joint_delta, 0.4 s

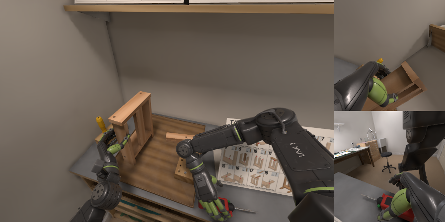R joints 82 35 -121 100 118 -100 -84, 247 -261 81, -30 -63 -71, -93 35 8, 90, tips 15 -7 124, 21 97 126, 4 100 125, -12 101 122, -28 100 105. L joints 11 22 -42 119 130 54 -25, 516 82 226, 80 -59 1, -59 -80 -1, 53, tips 15 -12 124, 21 -80 125, 4 -81 125, -12 -81 122, -27 -76 109. Torso joints 454. Base. Head -13 38. Camera 106 -19 636, 77 -17 -61, -22 -98 0

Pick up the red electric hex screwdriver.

R490492499491489506497468t500516500i500488500m500483500r500482500l500484505 L500499500498500499500485t504447480i499531492m500517496r500508499l500500500 B500500500
